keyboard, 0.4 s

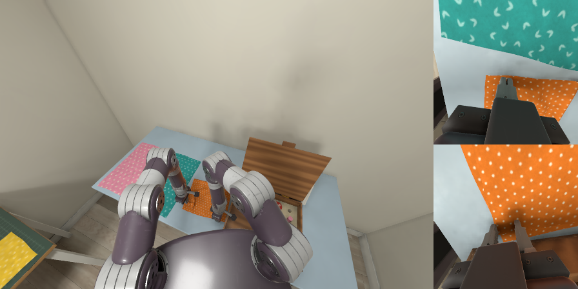R 13 919 283, 1 100 0, 36 0 93, 38. L -195 909 371, 1 100 0, 36 -1 93, 2. Base. Camera 933, 0 72 69, 100 0 0

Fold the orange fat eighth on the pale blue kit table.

R> x24 L> z3
